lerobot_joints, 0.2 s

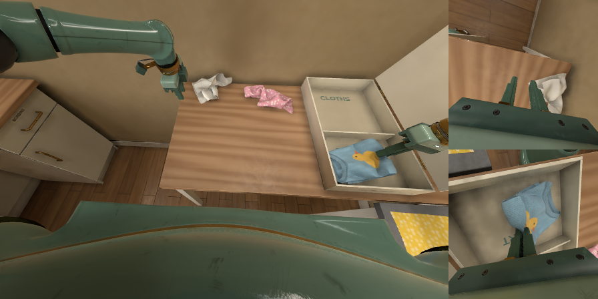R joints 83 89 -95 92 132 -83 21, 371 -504 87, 0 31 -95, 1 95 31, 4. L joints 104 32 -115 85 110 -74 -16, 580 196 111, 17 0 -98, 98 0 17, 26. Torso joints 317. Base. Head 3 64. Camera 137 3 532, 44 3 -90, 6 -100 0
{"right_j1.pos": 82.7, "right_j2.pos": 89.4, "right_j3.pos": -94.9, "right_j4.pos": 92.3, "right_j5.pos": 131.9, "right_j6.pos": -83.2, "right_j7.pos": 20.9, "right_grip.pos": 3, "left_j1.pos": 104.2, "left_j2.pos": 32.0, "left_j3.pos": -114.8, "left_j4.pos": 84.7, "left_j5.pos": 109.8, "left_j6.pos": -74.4, "left_j7.pos": -15.5, "left_grip.pos": 23, "t1.pos": 316.8, "forward.pos": 0.0, "left.pos": 0.0, "turn_left.pos": 0.0, "pan.pos": 3.3, "tilt.pos": 63.6}

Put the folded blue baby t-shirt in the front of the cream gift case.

{"right_j1.pos": 81.9, "right_j2.pos": 88.9, "right_j3.pos": -95.4, "right_j4.pos": 90.7, "right_j5.pos": 132.1, "right_j6.pos": -82.2, "right_j7.pos": 18.5, "right_grip.pos": 0, "left_j1.pos": 104.2, "left_j2.pos": 32.0, "left_j3.pos": -114.8, "left_j4.pos": 84.7, "left_j5.pos": 109.9, "left_j6.pos": -74.4, "left_j7.pos": -15.5, "left_grip.pos": 23, "t1.pos": 316.8, "forward.pos": 0.0, "left.pos": 0.0, "turn_left.pos": 0.0, "pan.pos": 3.3, "tilt.pos": 63.6}
